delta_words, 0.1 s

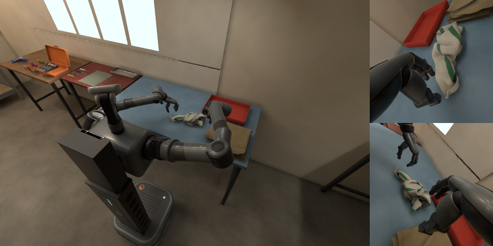R 166 772 845, -6 98 17, -33 -18 93, 72, tips 17 3 123, 28 91 124, 6 91 124, -17 91 121. L -96 872 1035, -2 100 -2, -92 -3 -38, 45, tips 17 -16 123, 26 -77 125, 6 -77 125, -15 -77 121. Base. Camera 965, 1 70 71, 100 -1 0

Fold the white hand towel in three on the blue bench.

R right 0 open 1t500500500i500500500m500500500r500500500 L left 1 away 2 ccw 8 open 1t500500500i500501500m500500500r499500500 B500500500
